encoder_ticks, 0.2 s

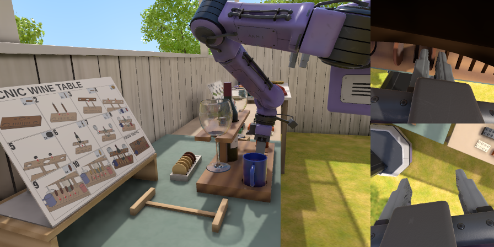R joints 153 74 46 117 -30 -106 12, 430 -297 1125, 10 18 -98, 87 -50 -1, 70. L joints 108 24 44 125 -88 -63 148, 355 102 825, 11 6 -99, 48 -88 0, 14. Torso joints 771. Base. Camera -105 809 1153, 75 -62 -24, -64 -76 -5
3789,2887,2569,3381,1701,842,2190,70,3277,2317,2554,3472,1043,1327,3733,14,771,0,0,2048

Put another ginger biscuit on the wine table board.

3789,2887,2569,3381,1701,842,2190,70,3282,2319,2555,3475,1049,1325,3732,14,771,0,0,2048
